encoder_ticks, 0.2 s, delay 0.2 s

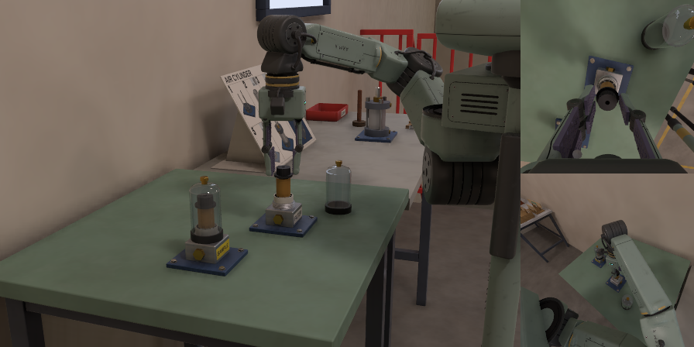R joints 57 107 -60 124 -58 104 -43, 550 57 127, 0 0 -100, -88 -48 0, 36. Torso joints 579. Base. Camera -111 980 434, 59 -76 -28, -79 -61 -2
2701,3263,1371,3463,1386,3229,1560,36,579,0,0,2048

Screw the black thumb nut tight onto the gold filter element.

2699,3264,1370,3461,1386,3231,963,36,579,0,0,2048
